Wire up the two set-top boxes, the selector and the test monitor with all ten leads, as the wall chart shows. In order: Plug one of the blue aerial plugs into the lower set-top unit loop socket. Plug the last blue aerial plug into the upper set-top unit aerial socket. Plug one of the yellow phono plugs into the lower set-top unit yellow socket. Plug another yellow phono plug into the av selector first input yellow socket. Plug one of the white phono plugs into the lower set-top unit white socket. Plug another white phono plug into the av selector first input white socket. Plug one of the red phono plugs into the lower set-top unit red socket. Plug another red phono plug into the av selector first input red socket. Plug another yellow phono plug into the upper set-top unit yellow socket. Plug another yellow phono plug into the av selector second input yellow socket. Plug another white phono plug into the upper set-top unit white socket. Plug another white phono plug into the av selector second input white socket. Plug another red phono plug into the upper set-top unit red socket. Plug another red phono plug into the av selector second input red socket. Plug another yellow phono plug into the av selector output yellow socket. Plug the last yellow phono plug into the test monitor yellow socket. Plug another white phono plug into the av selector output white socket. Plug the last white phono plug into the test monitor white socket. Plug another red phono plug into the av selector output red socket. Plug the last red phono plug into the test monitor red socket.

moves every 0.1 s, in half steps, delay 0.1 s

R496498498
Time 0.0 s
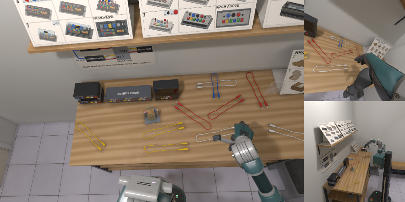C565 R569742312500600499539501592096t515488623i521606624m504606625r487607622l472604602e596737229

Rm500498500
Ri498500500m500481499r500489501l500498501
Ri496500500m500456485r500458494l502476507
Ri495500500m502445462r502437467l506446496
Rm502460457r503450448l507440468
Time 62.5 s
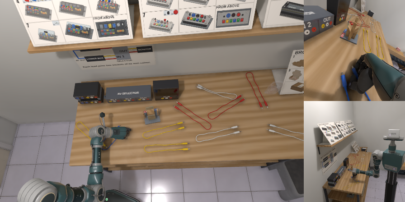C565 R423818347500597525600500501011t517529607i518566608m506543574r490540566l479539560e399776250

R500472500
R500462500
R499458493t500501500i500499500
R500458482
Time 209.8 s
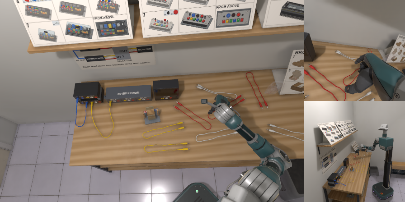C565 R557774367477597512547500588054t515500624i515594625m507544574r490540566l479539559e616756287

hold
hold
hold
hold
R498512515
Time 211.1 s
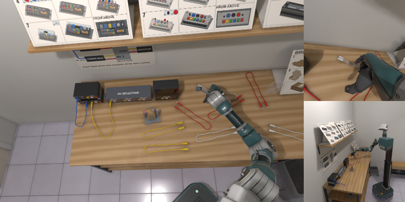C565 R555793396477597512548501588054t515500624i515594625m507544574r490540566l479539559e601757302

R494542562
R495528545
R496518528
R498508513
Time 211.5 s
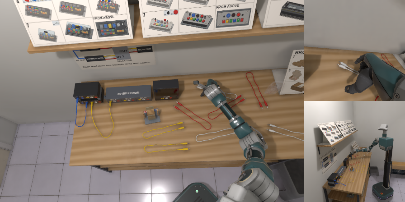C565 R554802409477597512549501587054t515500624i515594625m507544574r490540566l479539559e593756308

R499502501501500499500
hold
hold
R487502501497500503500
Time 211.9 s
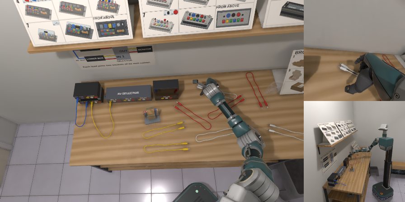C565 R554803410478597513549500587054t515500624i515594625m507544574r490540566l479539559e592756308

R474506504493500504500
R460510506491498505500
R453514507490496507500
R451514509488496508500
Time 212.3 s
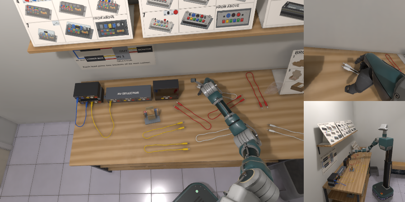C565 R548805411475596507548506588054t515500624i515594625m507544574r490540566l479539559e585755312

R457514509487498506500
R469518504491498505500
R480520502
R490520498499500501500
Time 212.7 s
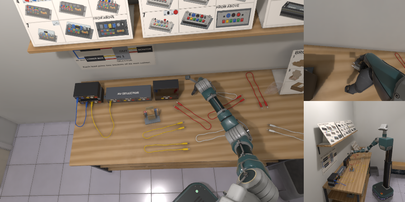C565 R540809413470595499545515588054t515500624i515594625m507544574r490540566l479539559e577754315

R497514497
hold
hold
R503498500
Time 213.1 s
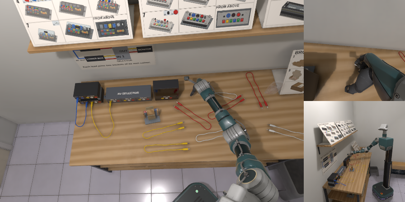C565 R539812414470595499546516588054t515500624i515594625m507544574r490540566l479539559e576754316

R504498504
R511498512
R518498517
R523498511
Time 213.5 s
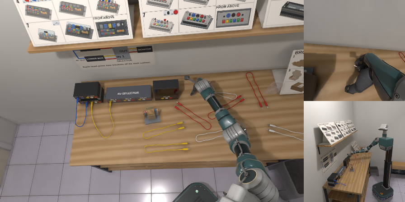C565 R540812416470595499546516588054t515500624i515594625m507544574r490540566l479539559e575752317

R528498502
R531498499
R530498500
R525498504
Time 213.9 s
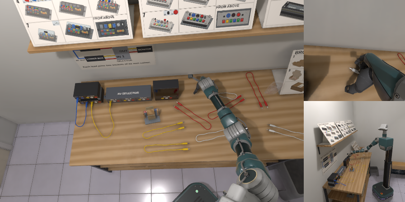C565 R546812417470595499546516588054t515500624i515594625m507544574r490540566l479539559e578751318

R519496507
R510488505
R503478497
R504470486506500497500
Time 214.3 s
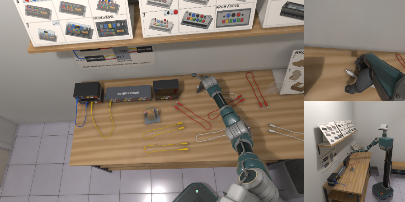C565 R550811419470595499546515588054t515500624i515594625m507544574r490540566l479539559e579750318

R507466478510500493500
R510476467515500492500
R512486462516500491500e546518467
R510496467513500494500
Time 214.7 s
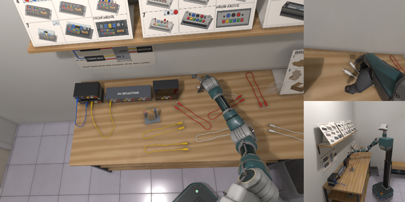C565 R551806414474596507546506588054t515500624i515594625m507544574r490540566l479539559e588755311

R506496476510498496500
hold
R500498494
hold
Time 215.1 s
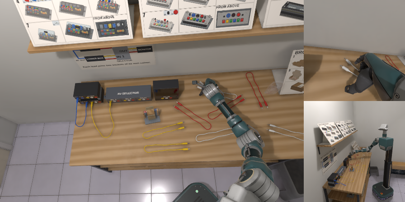C565 R553805411477596512546500589054t515500624i515594625m507544574r490540566l479539559e592756308

hold
R489504499493506504500
R477510502485512508500
R470518503481514509500
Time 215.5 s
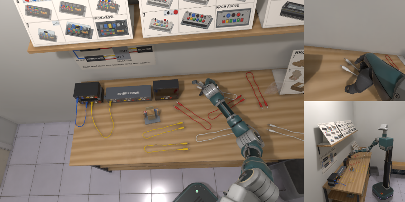C565 R551806411475596509548504588054t515500624i515594625m507544574r490540566l479539559e588756310

R474524501483512508500
R485524498490508507500
R495520497496504504500
R504510502
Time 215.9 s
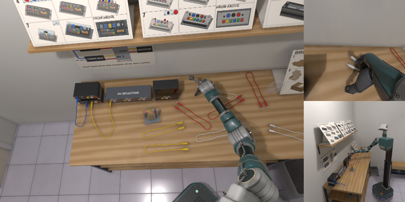C565 R546812412470595501554516583054t515500624i515594625m507544574r490540566l479539559e581755313

R509500510
R513498518
R516498521
R515496519
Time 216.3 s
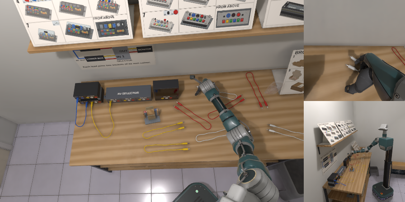C565 R549813415470595501554516583054t515500624i515594625m507544574r490540566l479539559e579753316

R513496515t500503500i500497500
R507498507501500499500t500506497i500492493
R501500499503500497500t500510492i500488487
R497502494507500496500t501513483i501488483
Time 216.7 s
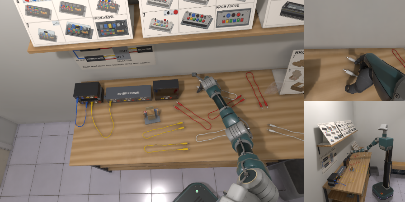C565 R551813418470596502554515583045t515505623i515586622m507544574r490540566l479539559e579751317

R497504494509500495500i501490489
R499504496507500496500t500510490i501490495
R497504497507500496500t500510497i501491499
R497504497509500495500t501510499i501495500
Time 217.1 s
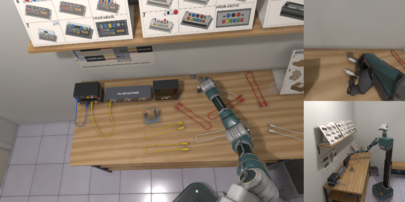C565 R550814418473596506554510583024t516519607i517572608m507544574r490540566l479539559e579753316

R497504497507500493500t501508500i500495500
R499504496506500495500t500500499i501496498m500500499r500500499
R499504496506500497500t499494500i500498500m499500500r500500501
R499504496506500497500t500499500r500500501
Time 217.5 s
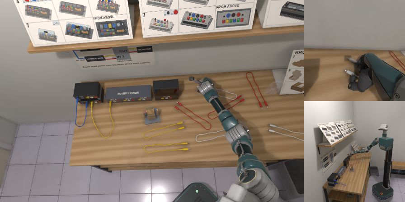C565 R550815418477597511555503584014t517526606i518566607m507544573r490540566l479539559e579754314

R497502497506500497500t501503500i500500501m500500501
hold
R499502496501500499500t501503499i501496499r500500499
R500504497t501509496i502489495m500500497r500500497l500500498
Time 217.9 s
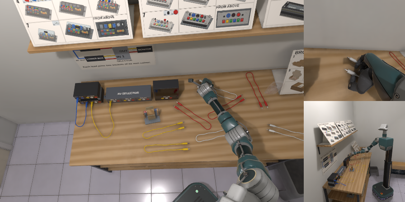C565 R550816418478597514555500584013t517527606i518566608m506544574r490540567l479539559e579755314

R500504497t500502500i500498500m500499500r500500499l500500501
R500504497t500499501i499504501m500500501r500500501l500500501
R502504496i499507503
R502504496
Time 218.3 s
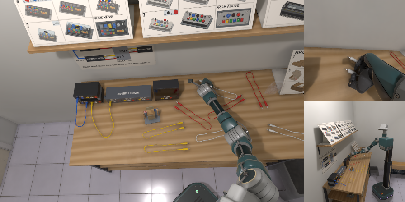C565 R550818418478597514555500584009t518530606i518563607m506543574r490540566l479539560e578755314

hold
hold
hold
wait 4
R500498497
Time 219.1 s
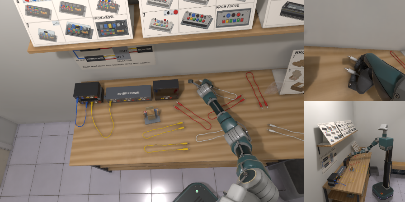C565 R550818418478597514555500584011t518529606i518566608m506544574r490540566l479539560e578755314

R500502497
R500504497
R500508497
R500508497
R500508494
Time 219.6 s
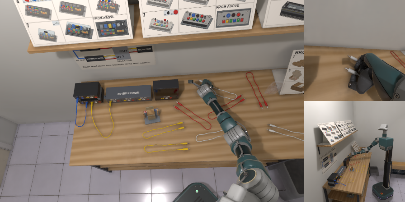C565 R550820418478597514555500584011t518529606i518566608m506544574r490540566l479539560e577755314

R500508494
R500498497i499500500
hold
R500498497
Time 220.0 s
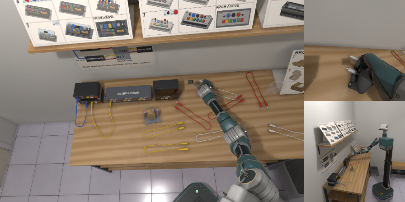C565 R550820418478597514555500584011t518529606i517566608m506544574r490540566l479539560e576755314

hold
hold
hold
R500498494t500502500i500498500
R500500494t500505500i501495500
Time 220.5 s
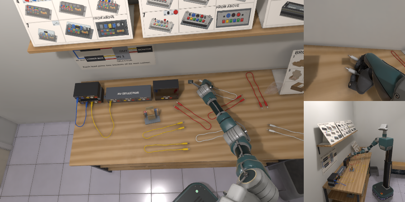C565 R550820418478597514555500584011t518529606i517565608m506544574r490540566l479539560e577755314

hold
Ri501495500
Ri500495500
Rt499501500i500495500
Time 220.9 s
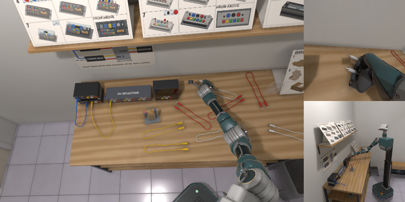C565 R550820418478597514555500584003t518533606i519559608m506544574r490540566l479539560e577755314

Rt499502500i500495500
Rt500502499i500497499
R499498496t501510495i502491494m500500497r500500497l500500498
R499490496t502517490i503485489
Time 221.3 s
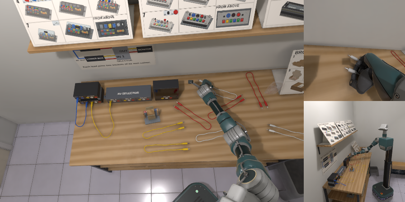C565 R550820418479597514555500584001t517534606i519556607m506544574r490540566l479539559e577755314

R499474496t502514492i503487491m500500497r500500497l501500497
R499448496501500501500t502511495i502489495m500500497r500500497
R497428494503496503500t501506498i501493498m500500497r500500497l501501498
R494414487505490506500t501505498i501494498m500500497r500500497l501500498
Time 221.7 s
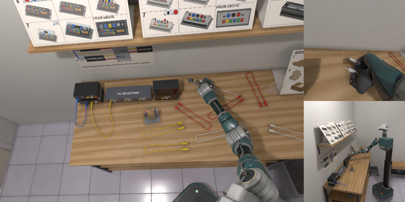C565 R550811418478596515554500584000t518535605i519556608m507544569r490540562l479540556e581755313

R488404481505484509500t501507497i501493496m500500497r500500497l500500498
R486396475505480512500t501508496i501491495m500500497l500500498
R483392475505478514500t501509495i502490494m500500497r500501497l500500498e554482497
R482388474505476514500t501510495m500500497l500501498
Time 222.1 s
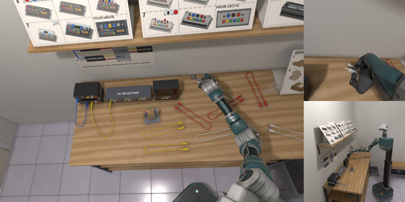C565 R547790413469594515542499591000t518535606i519556608m507544566r490540559l479540553e592754310

R483384475505476514500t502512494i503489493l500501498
R483380472503474516500m500501498r499501499
R482376471503474516500i503488493l500501499
R480372469503474516500r500501499
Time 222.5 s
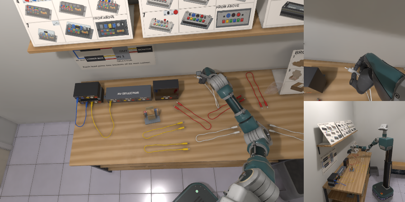C565 R543765408457589512525499597000t518535605i519556608m507545563r490541557l478541551e601749311

R479370471502472517500e524462521
R479368471500472518500e518458526
R480368472500472518500r500501499e510458529
R479368471500474518500
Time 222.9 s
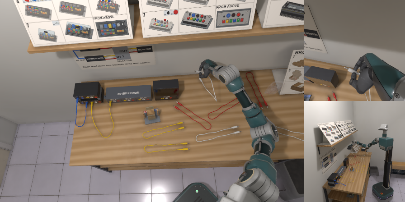C565 R538738401445584503506500600000t518535606i519556608m507545563r490542556l478542551e604741317

R478368466500474518500
R475370460500474518500t501510495i502490494
R471374456499474517500t501512495i502489494
R469380450498474515500t501512494i502488493
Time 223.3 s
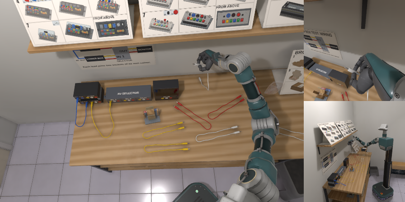C565 R532711393436576492487499599000t518535606i519556608m507545563r490543556l478542551e602732324

R463382444495476515500i502488493
R458386438495476515500t503512494
R456390432496478514500
R452396428496478514500
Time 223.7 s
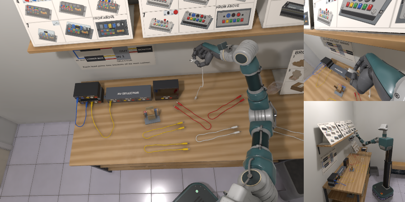C565 R523687381431569479471500596000t518535606i519555608m507545563r490543556l478542551e596722331

R450400424496480514500
R449402422495480512500
R450404424495480510500
R454414431495482510500
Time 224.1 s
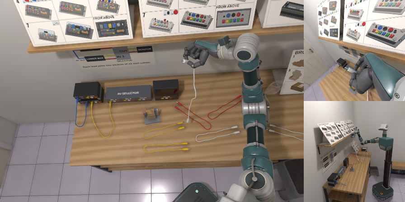C565 R513666365429562466457500590000t518535606i519555608m507545563r490543556l478542551e585712337

R462428443495486510500e477454513
R474448456497490508500e495464507
R486464470498494504500e496476504
R492482483500496503500t501510495i502490494
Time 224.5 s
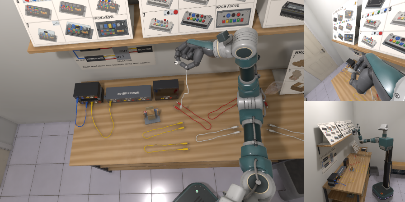C565 R507654355430558459450500587000t518535606i519555608m507545563r490543556l478542551e580704340

Rt501507497i501493496
Rt501505498i501494497
hold
hold
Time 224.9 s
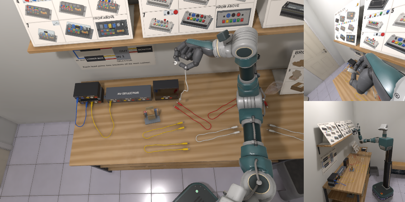C565 R506654355429558459449499586001t518535606i519556608m507545563r490543556l478542551e580703340

hold
hold
hold
R500500494
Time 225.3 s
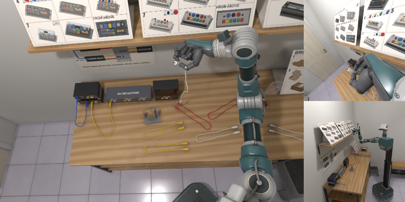C565 R506654355429558459449499586001t518535606i519556608m507545563r490543556l478542551e580703340

hold
hold
R499498496
hold
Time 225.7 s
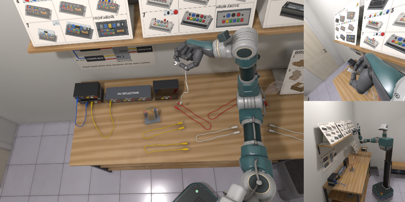C565 R506654355429558459449499586001t518535606i519556608m507545563r490543556l478542551e580704340

B501502499
B503506498
B506511495
B510517493
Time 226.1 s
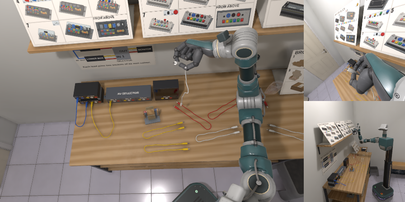C565 R505654354429557459450499586001t518535606i519556608m507545563r490543556l478542551e578703339

B513524490
B517529488
B520534486
B522539484
